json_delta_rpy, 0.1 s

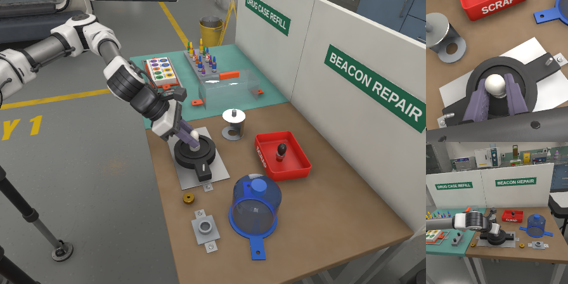R 697 -235 843, 58 -30 -76, -47 -88 0, 23. Camera 481 -725 1322, 36 64 -68, 88 -48 1

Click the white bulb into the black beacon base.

{"arm": {"grip": 0.40}}
